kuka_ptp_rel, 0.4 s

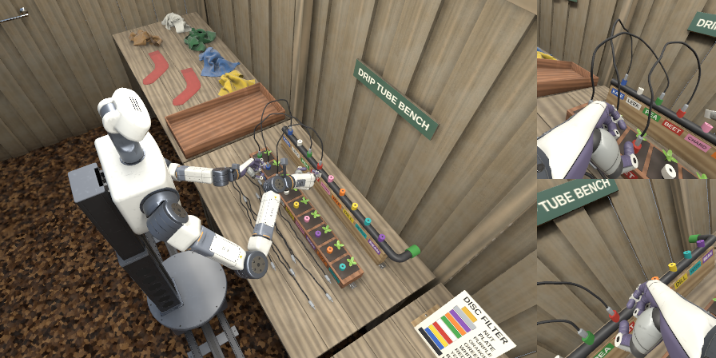R joints 37 29 -49 99 -7 -55 130, 688 -101 1031, 65 62 -45, 69 -72 1, 11, tips 18 28 107, 17 66 108, 6 43 74, -10 41 65, -21 39 60. L joints 6 13 -44 110 -44 -61 125, 542 35 950, 71 -50 -49, -62 -77 -12, 12, tips 17 -28 107, 17 -66 108, 7 -43 74, -10 -40 66, -21 -40 58. Torso joints 786. Base. Camera 92 -844 2204, 28 53 -80, 88 -48 -1

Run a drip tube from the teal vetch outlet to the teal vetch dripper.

R: PTP_REL {A1 -4.03, A2 9.67, A3 0.02, A4 20.11, A5 6.12, A6 -17.26, A7 -4.93}
R: GRIP(11.1)
L: PTP_REL {A1 -0.14, A2 3.05, A3 0.74, A4 10.81, A5 10.18, A6 -17.04, A7 -23.81}
L: GRIP(11.4)
L: SET_little({little_x -0.3, little_y 1.0, little_z 1.0})
